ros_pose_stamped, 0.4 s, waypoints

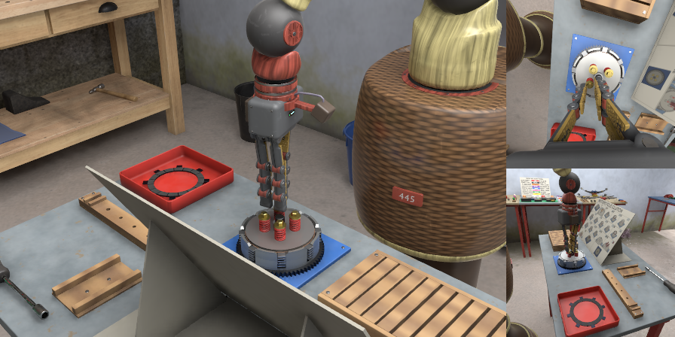R 455 -130 103, 0 0 -100, 100 9 0, 16. Camera 1154 331 620, -71 -51 -49, -57 82 -3
pose: {position: {x: 0.4545, y: -0.1297, z: 0.1033}, orientation: {x: 0.675, y: 0.737, z: -0.001, w: 0.001}}
gripper: {position: 0.0164}

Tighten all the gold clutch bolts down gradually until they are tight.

pose: {position: {x: 0.4523, y: -0.1297, z: 0.1029}, orientation: {x: 0.273, y: 0.962, z: 0.000, w: -0.002}}
